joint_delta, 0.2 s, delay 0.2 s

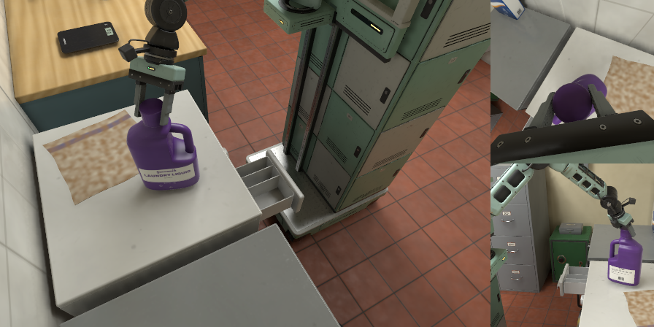R joints -26 40 -3 90 32 21 136, 827 187 1128, 42 36 -83, 65 -76 0, 57. Torso joints 811. Camera 886 746 1642, -29 -53 -80, -89 46 3

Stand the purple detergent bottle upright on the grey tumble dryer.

R491483486497494518511490
